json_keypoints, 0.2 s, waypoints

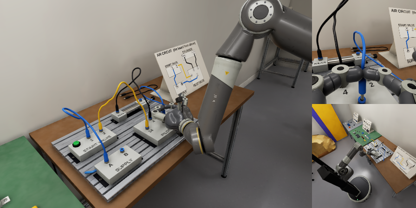R 712 -111 133, 74 -67 -7, -67 -74 0, 0, tips 0 -13 158, 30 95 176, 0 7 161, -30 95 176. Base. Camera 445 615 590, 33 -80 -50, -92 -38 -1
{"arm": {"points": [623.4, -29.9, 141.3, 718.5, -103.3, 132.8, 705.0, -118.0, 132.7], "thumb": [0.0, -13.4, 158.1], "index": [30.3, 94.7, 175.8], "middle": [0.0, 7.0, 161.2], "ring": [-30.3, 94.8, 176.5]}, "base": [0.0, 0.0, 0.000]}

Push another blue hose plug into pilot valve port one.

{"arm": {"points": [625.2, -32.3, 134.2, 720.2, -105.7, 125.8, 706.7, -120.5, 125.7], "thumb": [0.0, 0.8, 148.6], "index": [30.3, 95.3, 175.5], "middle": [0.0, -16.7, 143.8], "ring": [-30.3, 95.1, 176.4]}}
